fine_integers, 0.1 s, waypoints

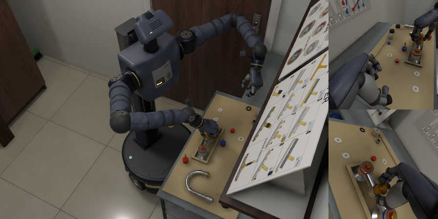R 482 -42 89, 0 0 -100, 59 81 0, 30, tips 16 24 124, 24 69 125, 7 69 125, -10 40 66, -22 39 59. L 456 252 140, -23 -44 -87, -88 47 0, 25, tips 16 -19 106, 16 -75 108, 6 -43 74, -10 -40 66, -21 -39 59. Base. Camera 1143 -833 1556, -49 40 -77, 69 73 -7
48191,-4205,8946,9665,29888,-54,3009,1553,2387,12400,2385,6911,12509,658,6881,12502,-971,3978,6606,-2152,3870,5946,45626,25244,14004,13730,-22909,3698,2485,1602,-1903,10646,1639,-7461,10764,637,-4316,7423,-972,-3993,6620,-2119,-3863,5928,0,0,0

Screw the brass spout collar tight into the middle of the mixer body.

48305,-4289,8884,5699,30925,13,2439,1498,2661,12399,2384,6512,12508,658,6436,12503,-978,4075,6562,-2134,3861,5941,45640,25157,14038,13732,-22909,3690,2524,1617,-1881,10633,1616,-7484,10757,640,-4332,7269,-980,-4001,6567,-2091,-3865,5930,77,0,-9
